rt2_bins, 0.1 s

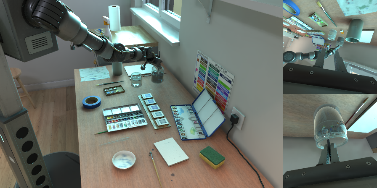R 799 -333 114, 68 -12 -72, 17 99 0, 6. L 582 104 222, 12 -87 -47, 98 18 -9, 26. Base. Camera -455 -1044 786, 70 48 -53, 57 -82 0

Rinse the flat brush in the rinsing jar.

0 124 131 128 128 128 128 255 128 128 128 128 128 128 194 128 128 128
